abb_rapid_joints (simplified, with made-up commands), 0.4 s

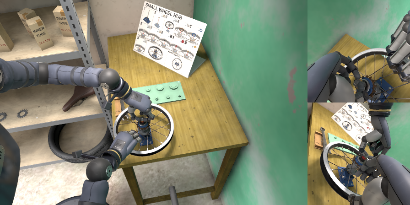R joints 28 11 -68 104 14 -48 20, 404 164 115, 18 29 -94, 50 79 34, 40, tips 15 20 124, 21 75 125, 4 74 126, -12 75 122, -27 77 109. L joints 6 48 -17 115 46 -63 11, 476 258 127, -1 -7 -100, -93 36 -1, 2, tips 22 -34 107, 19 -58 108, 6 -44 64, -10 -41 57, -22 -41 51. Torso joints 777. Base. Camera 475 -289 897, 6 63 -77, 98 -17 -6
T_ROB_R: MoveAbsJ [27.7,11.4,-68.3,104.2,13.8,-48.1,19.8], v10, fine, tool0;
T_ROB_R: g_MoveTo 39.8;
T_ROB_R: Set_thumb [14.8,19.6,124.0];
T_ROB_R: Set_index [20.9,74.6,125.3];
T_ROB_R: Set_middle [3.9,74.3,125.5];
T_ROB_R: Set_ring [-12.4,75.0,121.5];
T_ROB_R: Set_little [-27.1,76.9,109.1];
T_ROB_L: MoveAbsJ [6.4,47.8,-17.1,115.3,45.6,-62.9,11.2], v10, fine, tool0;
T_ROB_L: g_MoveTo 2.0;
T_ROB_L: Set_thumb [21.9,-34.2,106.6];
T_ROB_L: Set_index [19.4,-58.1,107.8];
T_ROB_L: Set_middle [6.2,-44.3,63.7];
T_ROB_L: Set_ring [-10.1,-40.6,56.7];
T_ROB_L: Set_little [-21.5,-41.1,51.4];
Set_torso [776.9];
Set_base [0.0,0.0,0.0];

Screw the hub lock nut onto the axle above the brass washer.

T_ROB_R: MoveAbsJ [27.7,11.2,-68.3,104.1,13.7,-48.2,19.8], v10, fine, tool0;
T_ROB_R: g_MoveTo 40.3;
T_ROB_R: Set_thumb [14.9,18.7,124.3];
T_ROB_R: Set_index [20.9,74.8,125.2];
T_ROB_R: Set_middle [4.0,74.0,125.2];
T_ROB_R: Set_ring [-12.3,74.4,121.5];
T_ROB_R: Set_little [-27.1,77.1,109.0];
T_ROB_L: MoveAbsJ [6.3,48.0,-17.0,115.2,45.8,-62.8,11.1], v10, fine, tool0;
T_ROB_L: g_MoveTo 0.0;
T_ROB_L: Set_thumb [19.2,-40.7,102.6];
T_ROB_L: Set_index [20.2,-50.9,103.8];
T_ROB_L: Set_middle [6.2,-44.8,63.2];
T_ROB_L: Set_ring [-9.9,-43.0,56.0];
T_ROB_L: Set_little [-21.5,-42.1,50.5];
Set_base [0.1,0.0,0.0];
